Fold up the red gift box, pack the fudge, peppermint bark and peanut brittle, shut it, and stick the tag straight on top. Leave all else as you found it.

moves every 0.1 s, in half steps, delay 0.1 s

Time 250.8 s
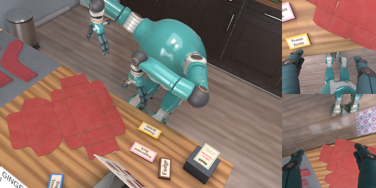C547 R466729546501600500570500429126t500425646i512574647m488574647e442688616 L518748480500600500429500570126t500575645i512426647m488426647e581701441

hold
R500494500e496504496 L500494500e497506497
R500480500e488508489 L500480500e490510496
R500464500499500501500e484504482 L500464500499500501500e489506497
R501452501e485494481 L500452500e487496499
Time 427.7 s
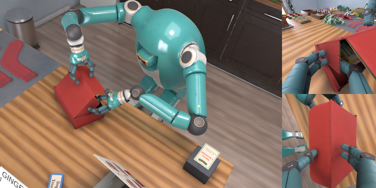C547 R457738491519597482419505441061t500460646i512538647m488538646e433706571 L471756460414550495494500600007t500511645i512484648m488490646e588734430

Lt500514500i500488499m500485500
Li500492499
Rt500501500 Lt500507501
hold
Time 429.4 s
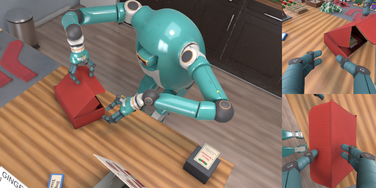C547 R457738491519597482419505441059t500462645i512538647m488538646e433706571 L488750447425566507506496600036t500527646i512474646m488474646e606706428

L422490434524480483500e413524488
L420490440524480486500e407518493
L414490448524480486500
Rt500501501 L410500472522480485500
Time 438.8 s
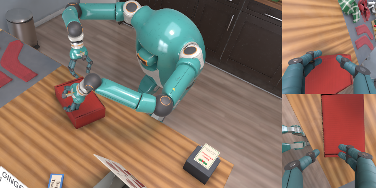C547 R452748509515597479417501444048t500467645i512532647m488532647e429711593 L441747457446582519457453577036t500527646i512474646m488474647e545713436

hold
hold
B500500502
B499501510
B498503520
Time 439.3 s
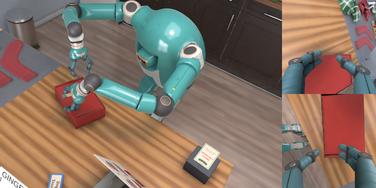C547 R452748509515597479417501444048t500467645i512532647m488532647e429711593 L442747457446582519456453577036t500527646i512474646m488474647e546713436

B497505531
B496507541
B496508550
B495509558
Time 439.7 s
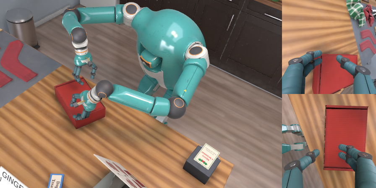C547 R461748497517597481423501436048t500467645i512532647m488532647e429711580 L456747444444582513449453572036t500527646i512474646m488474647e559713434

B494510566
B493511571
B493511575
B493511577
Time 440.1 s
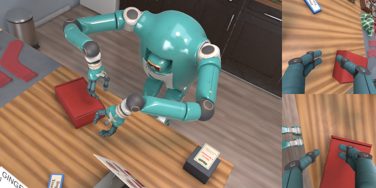C547 R482748476521597485438501421048t500467645i512532647m488532647e433711552 L488747423442582502435453560036t500527646i512474646m488474647e589713434

B492512579
B492512579
B492512579
B493511575
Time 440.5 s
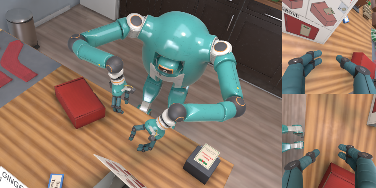C547 R511748458524597490458501409048t500467645i512532647m488532647e446711521 L530747408443582488423453543036t500527646i512474646m488474647e625713442

B494510570
B494509564
B495509557
B496508549
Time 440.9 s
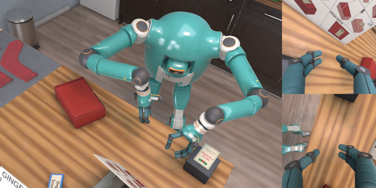C547 R539748448525597495478501402048t500467645i512532647m488532647e463711495 L567747403447582477416453526036t500527646i512474646m488474647e655713457

B496506540
B497504531
B498503520
L498500500 B499502509
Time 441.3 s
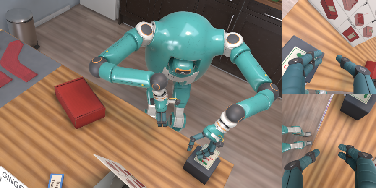C547 R555748445526597498489501401048t500467645i512532647m488532647e476711482 L588747404450582471413453517036t500527646i512474646m488474647e671713469

hold
hold
hold
hold
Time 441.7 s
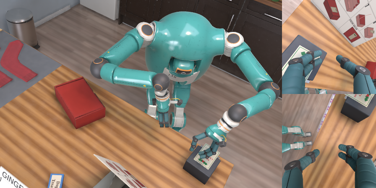C547 R556748445526597498490501401048t500467645i512532647m488532647e477711481 L590747404450582470413453516036t500527646i512474646m488474647e673713470

hold
R488498486502516502500t500507500i500493500m500493500 L508502506490510492500t500498499m500501499
R475496471504530502500t500503500i500499500m500499500 L514506514480522487500t500494499i500503500m500505499
R471496465504536502500t500505499i500496499m500496499 L516506518478526483500t500497500m500503500
R471496467504536504500t500503500i500497500m500497500 L516506516478526483500t500496499i500503499m500503499
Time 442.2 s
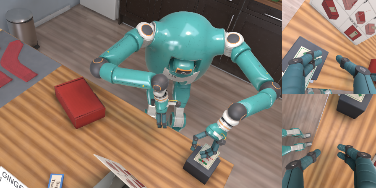C547 R554748442525597497479502402041t500471646i512529647m488529647e477710481 L591747405452582468412459526034t500525645i512474646m488475646e675713471

R469496467506536504500t500505500i500495500m500495500 L516506516478526483500t500490497i500508498m500508498
R469496465506536504500 L518508516478526483500t500501500i500501500m500499500
R471496465504538504500t500504500i500495500m500495500 L518506516476526483500m500498501
R471494467504538504500t500501500i500499500m500499500 L518506516478524483500
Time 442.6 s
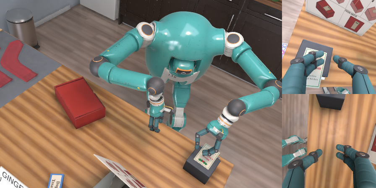C547 R547747435521598495454505412033t500475645i512526647m488525647e477708481 L595749409457582463416477549021t500518644i512480645m488481645e680712473

R471494467504536504500t500508498i500494499m500494499 L516506518478524483500
R471496465504536504500t500501500i500498500m500498500 L516508516478526483500
R471498465504536504500t500504499i500496499m500496499 L518508516478526483500
R471496467504536504500t500498501i500501500m500501500 L518506516478526485500
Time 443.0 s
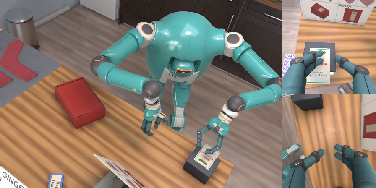C547 R541746427516598493431507428024t500480644i512521646m488521646e478707480 L599750412460581457425498566029t500524645i512478646m488477647e685711476

R471494467504536504500i500500501m500500501 L518506516478526485500
R471494465504536502500m500501501 L518508516478526483500
R471496465506536502500 L518508516478526483500
R471496467506536504500 L516506516478524483500
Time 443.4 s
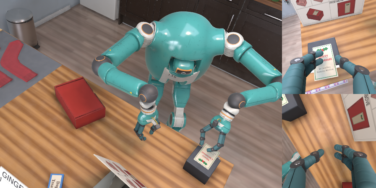C547 R534745420512599493414507450025t500478645i512521647m488521647e480706479 L603751415461578451440519578030t500524645i512478646m488477647e691710480

R471496465504536504500 L518506518476524483500
R473496465504534504500e518484490 L518506518476526483500
R477496473504528504500 L518508516478526485500
R483496480502522502500 L518508514478524485500
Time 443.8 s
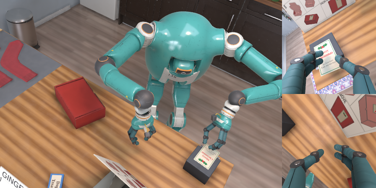C547 R528745412508600495403506475025t500478645i512521647m488521647e484703476 L607753419462574445460541582030t500524645i512478646m488477647e696710484

R490500488500512502500 L518508516478524483500
L518506516478526483500
R500500500500500500500 L518506516478526483500
L518508516478526483500
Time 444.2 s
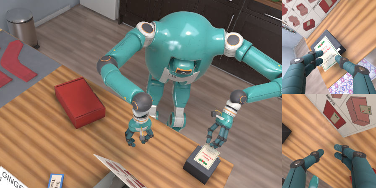C547 R525744409506600496401505485025t500478645i512521647m488521647e485702475 L611754422460569440482558579030t500524645i512477646m488477647e701709489

L518508516478526483500
L518508516478524485500
L518506516478524485500
L518508514478526483500
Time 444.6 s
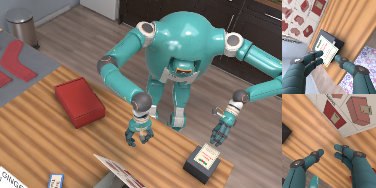C547 R525744409506600496401505485025t500478645i512521647m488521647e485702475 L615756425457564437505572570030t500524645i512477646m488477647e706708494

L518506514476526483500
L518508514478524483500
L516506512482520486500
L512504510486516490500
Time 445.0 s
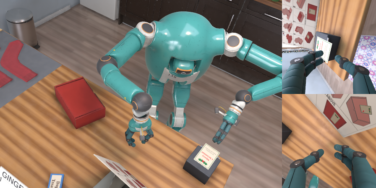C547 R525744409506600496401505485025t500478645i512521647m488521647e485702475 L619757428453559435527580553030t500524645i512477646m488477647e711706500

hold
L502500502498502498500
hold
hold
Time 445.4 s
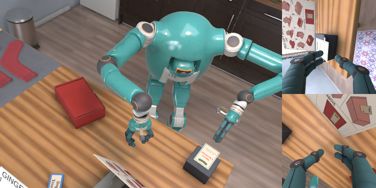C547 R525744409506600496401505485025t500478645i512521647m488521647e485702476 L620757430451557434535582546030t500524645i512477646m488477647e712705503

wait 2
L498500498
hold
L500500498
hold
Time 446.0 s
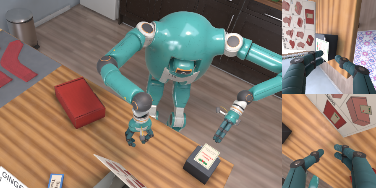C547 R525744409506600496401505485025t500478645i512521647m488521647e485702475 L620757429451557434535582546030t500524645i512477646m488477647e712705502

hold
L492510486e490502484
R498500500 L483518470500502500500e481512472
R498500498 L479520463e475518467
L477516463
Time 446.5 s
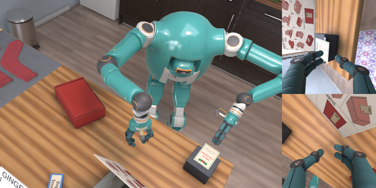C547 R525744409506600496401505485025t500478645i512521647m488521647e485702476 L619759426451557435535582546030t500524645i512477646m488477647e710706500

L475512465
L475510467500502500500
L483504480
L494502494
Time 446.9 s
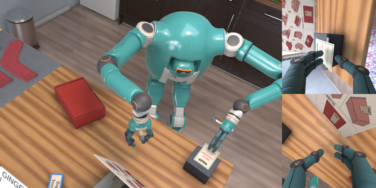C547 R525744409506600496401505485025t500478645i512521647m488521647e485702475 L613762418450557435535582545030t500524645i512477646m488477647e705710493

hold
hold
Lt500497500i500503500m500504500
Lt500496500i500504500m500505500
Lt500496500m500505500
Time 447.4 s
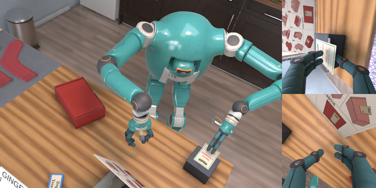C547 R525744409506600496401505485025t500478645i512521647m488521647e485702475 L613763418450557435535582545029t500524645i512478646m488478647e704710492

Lt500496500i500504500m500505500
Lt500496500i500504500m500505500
Lt500496500i500504500m500505500
Lt500496500i500504500m500505500
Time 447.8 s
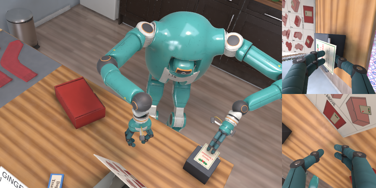C547 R525744409506600496401505485025t500478645i512521647m488521647e485702475 L613763418450557435535582545018t500518645i512483646m488484647e704710492

Lt500496500i500504500m500505500
Lt500496500i500504500m500505500
Lt500496500i500504500m500505500
Lt500496500i500504500m500505500
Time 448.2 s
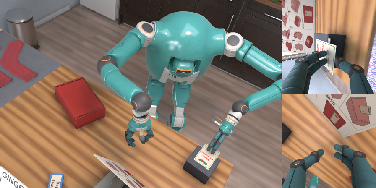C547 R525744409506600496401505485025t500478645i512521647m488521647e485702475 L613763418450557435535582545009t500514645i512487646m488489647e704710492

Lt500496500i500504500m500501499
L500500500t500501500i500504500m500500499
Li500504500
Lt500499499i500501499m500503499
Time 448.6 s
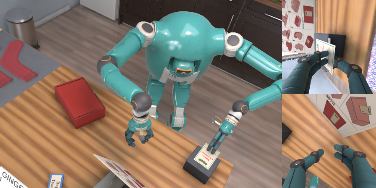C547 R525744409506600496401505485025t500478645i512521647m488521647e485702476 L613762418450557435535582545003t500511645i512491647m488490647e704710492

Lt500493498i500502499m500505499
Lt500489496i500504498m500508498
Lt500489496i500507497m500509497
L502500500i500508497m500510496
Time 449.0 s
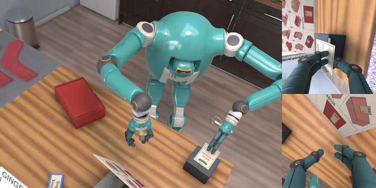C547 R525744409506600496401505485025t500478645i512521647m488521647e485702475 L613762418450557435535582545000t500509644i512491646m488491647e704710492

L506498508t500493497
L512494516
L519492524
L521482525t500493497i500508497m500510496
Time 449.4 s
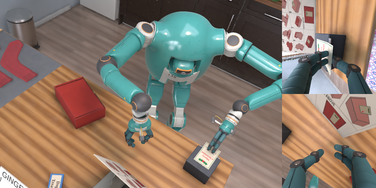C547 R525744409506600496401506485025t500478645i512521647m488521647e485702475 L613762419450557435535582545000t500507644i512492646m488492647e705710493

L519456522
L515426520
L501414520500494500500
L480420519500486500500
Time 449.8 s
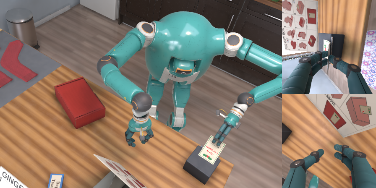C547 R525744409506600496401505485025t500478645i512521647m488521647e485702475 L618752424450557435535582545000t500506644i512493646m488494646e709702499

L448442509500478500500
L422468498502472498500e428516414
L406482491500468500500e399522397
L404486489498466500500
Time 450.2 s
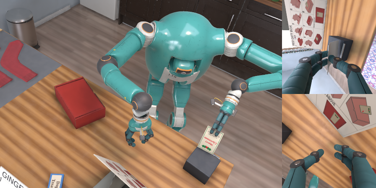C547 R525744409506600496401505485025t500478645i512521647m488521647e485702475 L608739426460558429528582551000t500506644i512493646m488494646e702701489

L404490493500466500500
L404490491500468500500
L406492489500468498500
L406492491500470498500
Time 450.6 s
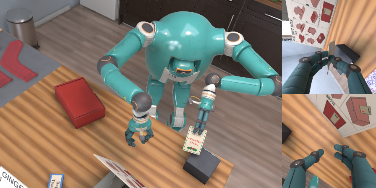C547 R525744409506600496401505485025t500478645i512521647m488521647e485702475 L587737423478557421514582555000t500506644i512493646m488494646e674704470

L404490493500480500500
L410490492
L426492492
L444496494
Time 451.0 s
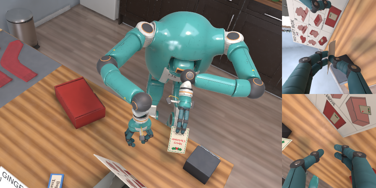C547 R525744409506600496401505485025t500478645i512521647m488521647e485702475 L567735421491558419506582557000t500506644i512493646m488494646e647704464

L470498497
hold
L500500500
hold
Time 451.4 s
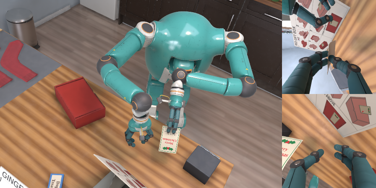C547 R525744409506600496401505485025t500478645i512521647m488521647e485702475 L560734420491557419506582557000t500506644i512493646m488494646e639703464

B500500499
B500500494
Lt500495498i500508496m500509496 B500500485
B500500475
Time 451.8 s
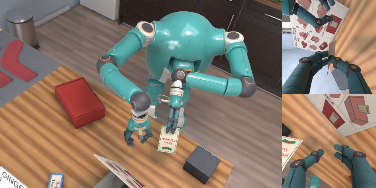C547 R523744410506600496401505486025t500478645i512521647m488521647e485702476 L558734420489557419507582557000t500506644i512493646m488494646e639703464

B500500464
B500500454
B500500445
B500500438
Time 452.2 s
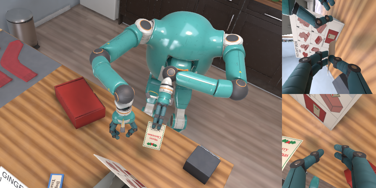C547 R505744418506600495400505498025t500478645i512521647m488521647e476702487 L541734424480557421514582556000t500507644i512494646m488494646e628703459

B500501432
B500501427
B500500423
B500500422
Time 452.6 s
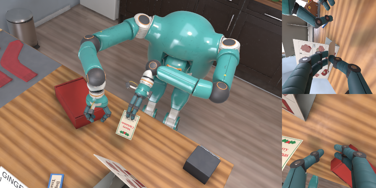C547 R476744438504600494402505519025t500478645i512521647m488521647e462702510 L512734437464557427525582552000t500507644i512494646m488494646e606703452

B500500421
B500500421
B500501424
B499501427
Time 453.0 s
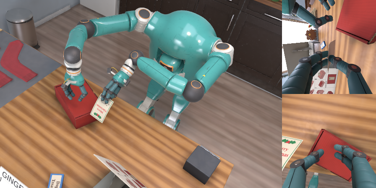C547 R449744467503600493409506541025t500478645i512521647m488521647e453702541 L484734457448557437537582544000t500507644i512494646m488494646e578703450

B499500433
B500500440
B500500446
B500500455
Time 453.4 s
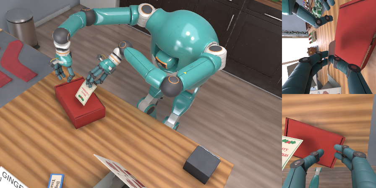C547 R432744496501600492419506558025t500478645i512521647m488521647e450702568 L465734480436557449545582536000t500507644i512494646m488494646e555703454

B500500465
B500500475
B500500486
hold
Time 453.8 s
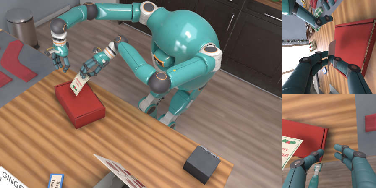C547 R426744511501600492425506566025t500478645i512521647m488521647e452702584 L457734492431557455548582532000t500507644i512494646m488494646e542703458

hold
L498520499 B500500500
L494538498
L491546498
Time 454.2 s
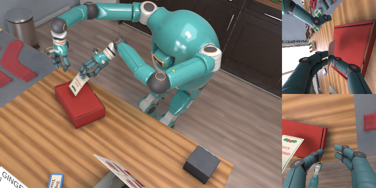C547 R426744512501600493425505566025t500478645i512521647m488521647e452702584 L456737492431557455548582532000t500507644i512494646m488494646e541704459

L491546498
L494546498
L495542496
L497528498
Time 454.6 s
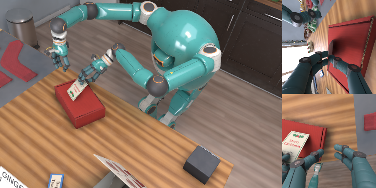C547 R426744512501600493425505566025t500478645i512521647m488521647e452702585 L455747491431557455548582531000t500507644i512494646m488494646e541709459

hold
hold
L504508495505500491500m500509495
L509516489511498483500
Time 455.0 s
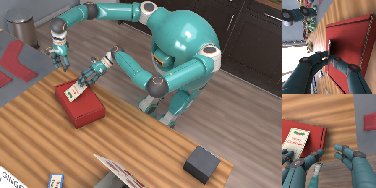C547 R426744512501600493425505566025t500478645i512521647m488521647e452702585 L454749491432558456549582532000t500507644i512494646m488494646e541711459

L507522491516498477500
L504522498517500475500
L502520501518500471500
L502516501518500471500
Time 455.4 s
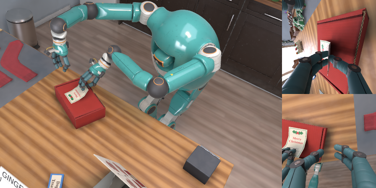C547 R426744512501600493425505566025t500478645i512521647m488521647e452702585 L456754490443573463561568541000t500507644i512494646m488495646e542711459

L502508501512500481500
hold
hold
hold
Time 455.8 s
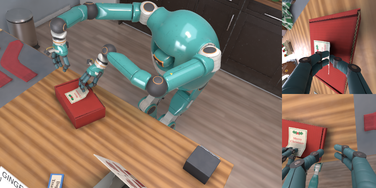C547 R426744512501600493425505566025t500478645i512521647m488521647e452702585 L456756490452582468568557545000t500507644i512494646m488495646e541710460

hold
R515510468 L499498502500502500500
R528518435
R533522422 L497500500502504501500
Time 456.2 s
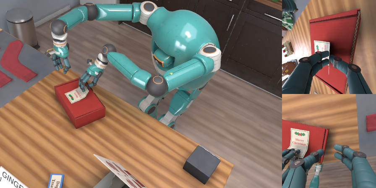C547 R428746507501600493425506566025t500478645i512521647m488521647e452703582 L456756490452582468569557545000t500507644i512494646m488495646e541710460

R532522423 L496500502
R532526426 L496500502500504500500
R533530429 L495500503
R531542435 L497500500500502500500
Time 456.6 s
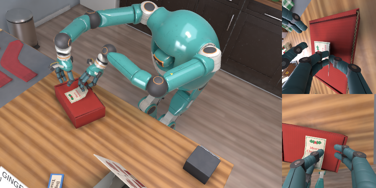C547 R436751491501600493425505566025t500478645i512521647m488521647e457705567 L455756491451582470570557543000t500507644i512493646m488495645e541710460

R530550445 L499500502500502500500
R519544469
R506530489 L500500500
R498522499
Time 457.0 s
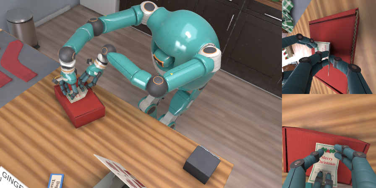C547 R441760482501600493425505566025t500478645i512521647m488521647e462709557 L455756491451582470570557543000t500507644i512493646m488495645e541710460

R500520500
R501522498
R501520498
hold
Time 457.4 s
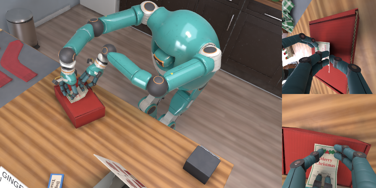C547 R440761482500600493425504566025t500478645i512521646m488520645e462710557 L455756491451582470570557542000t500507644i512493646m488495645e541710460

Ri500501500m500502502
Lt500496498i500506497m500506497
Lt500499499i500502499m500502499
Ri500501501m500503502 Lt500501500i500499500m500499500
